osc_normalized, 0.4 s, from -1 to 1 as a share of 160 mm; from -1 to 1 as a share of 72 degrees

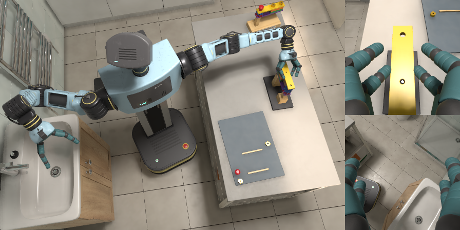R 219 -406 1357, 66 16 -73, 34 -93 10, 112, tips 19 -66 131, 19 66 131, -19 66 131, -19 -66 131. L 226 711 995, 75 -24 -62, -30 -95 0, 50, tips 18 33 131, 19 -33 131, -19 -24 131, -19 24 130. Base. Camera 668 -76 2379, -35 10 -93, 44 90 -7

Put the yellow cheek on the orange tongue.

[0.000, 0.000, 0.000, 0.000, 0.000, 0.000, -1.00, 0.000, 0.000, 0.000, 0.000, 0.000, 0.000, 0.000, 0.000, 0.000, 0.000, 0.000, 0.000, 0.005, -0.004, -0.059, 0.000, 0.000, 0.000, 0.10, 0.000, 0.000, 0.000, 0.000, 0.000, 0.000, 0.000, 0.000, 0.000, 0.000, 0.000, 0.000, 0.000, 0.000, 0.000]
